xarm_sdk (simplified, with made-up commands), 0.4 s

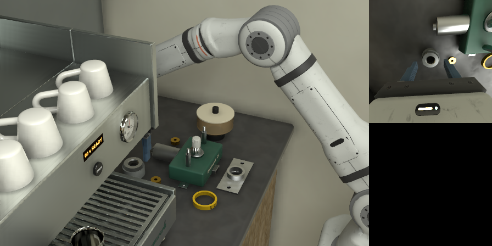R 658 -68 66, 0 0 -100, -100 1 0, 68. Base. Camera 121 906 864, 32 -78 -54, -93 -37 0
arm.set_servo_cartesian([658.2, -67.8, 66.1, 179.8, -0.2, -90.7])
arm.set_gripper_position(527)
base.move(0.0, 0.0, 0.0)

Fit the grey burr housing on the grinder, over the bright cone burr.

arm.set_servo_cartesian([658.4, -67.8, 17.9, 179.8, -0.2, -90.8])
arm.set_gripper_position(365)
base.move(-0.2, 0.0, 0.0)
